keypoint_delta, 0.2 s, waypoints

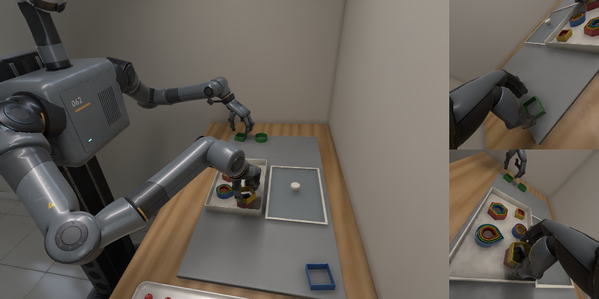R 19 539 610, 0 100 -1, 54 1 84, 51, tips 16 13 124, 27 81 125, 6 79 125, -13 42 57. L 27 542 1042, 0 100 0, -88 0 48, 52, tips 17 -12 124, 27 -80 125, 6 -80 125, -13 -40 67. Base. Camera 606, -5 53 85, 100 9 0

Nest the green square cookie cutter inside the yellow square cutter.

R500500500508500512491500488t501511499i500495500m500493499r500499500 L500500500495500502503500498t500500500i500500500m500500500r500500500 B500500500
